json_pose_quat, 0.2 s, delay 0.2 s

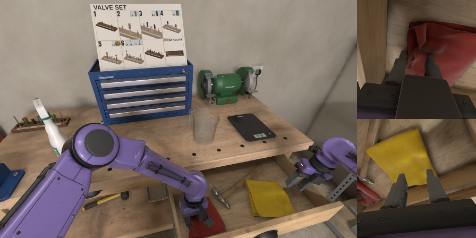R 602 -372 846, 1 25 -97, -3 -97 -25, 38. L 445 14 747, -8 -4 -100, 46 -89 0, 37. Base. Head 10 35. Camera 137 15 1437, 81 14 -57, 18 -98 0
{"right": {"position": [0.602, -0.372, 0.846], "rotation": [0.126, -0.992, 0.013, -0.002], "gripper": 0.038}, "left": {"position": [0.445, 0.014, 0.747], "rotation": [0.008, 0.971, 0.235, -0.042], "gripper": 0.037}, "base": [0.000, 0.000, 0.000], "head": [0.176, 0.609]}

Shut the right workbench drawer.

{"left": {"position": [0.445, 0.015, 0.753], "rotation": [0.012, 0.971, 0.236, -0.042], "gripper": 0.038}}
